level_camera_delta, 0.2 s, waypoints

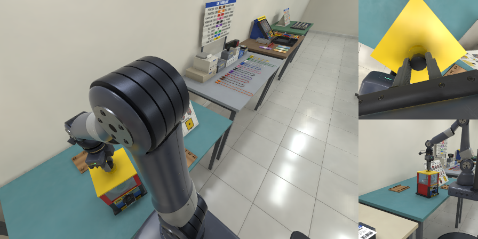R -282 533 291, 0 100 0, -11 0 99, 30. Base. Camera 1560, 0 70 72, 100 0 0

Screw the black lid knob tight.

R501499499500556500492 B500500500
